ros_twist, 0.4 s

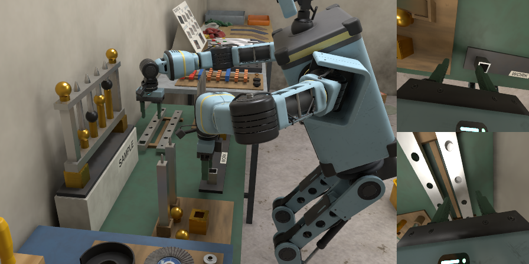R 680 -165 73, 0 -1 -100, 100 1 0, 58. L 384 263 86, 0 0 -100, -4 -100 0, 63. Base. Camera 264 1279 718, 13 -89 -44, -99 -15 0

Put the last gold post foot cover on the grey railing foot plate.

right_twist: {linear: {x: 0.000, y: 0.000, z: 0.000}, angular: {x: 0.00, y: 0.00, z: 0.00}}
right_gripper: {position: 0.058}
left_twist: {linear: {x: 0.002, y: 0.233, z: -0.005}, angular: {x: 0.01, y: 0.00, z: -0.03}}
left_gripper: {position: 0.065}
cmd_vel: {linear: {x: 0.000, y: 0.000}, angular: {z: 0.000}}
